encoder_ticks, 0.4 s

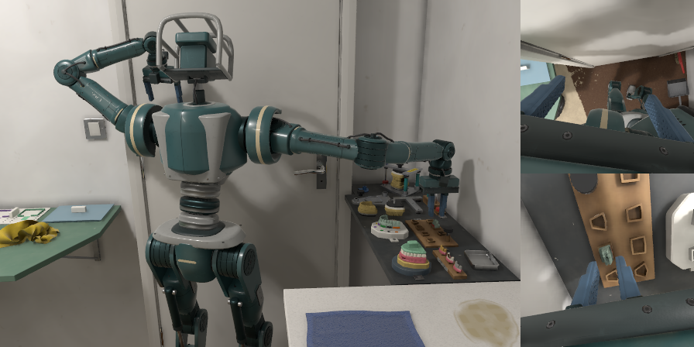R joints 107 104 -113 67 -91 82 -56, 226 -727 63, 0 0 -100, -34 94 0, 24. L joints 14 126 56 130 148 -100 61, 193 221 423, 31 6 -95, -3 -100 -7, 110. Torso joints 470. Base. Camera -1253 -658 632, 90 33 -29, 33 -94 -3
3264,3229,762,2805,1013,2984,1407,24,2211,3481,2688,3522,3733,914,2739,110,470,0,0,2048

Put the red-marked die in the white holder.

3276,3224,711,2796,1029,2948,1406,24,2211,3481,2688,3524,3733,915,2739,110,471,0,0,2048
